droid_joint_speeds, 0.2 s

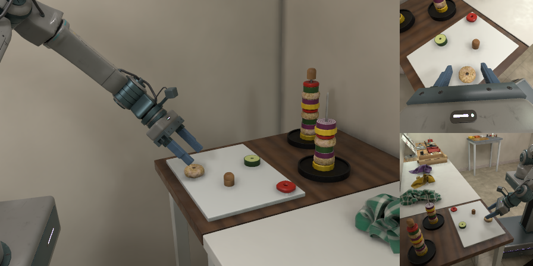R joints -83 51 -35 100 -33 35 -68, 481 382 73, 64 -30 -71, -42 -91 0, 69. Torso joints 541. Camera 395 -552 494, 11 93 -36, 99 -14 -6

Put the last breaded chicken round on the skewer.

[0.01, 0.07, 0.01, -0.02, 0.00, -0.03, 0.04, 0.40, 0.000]
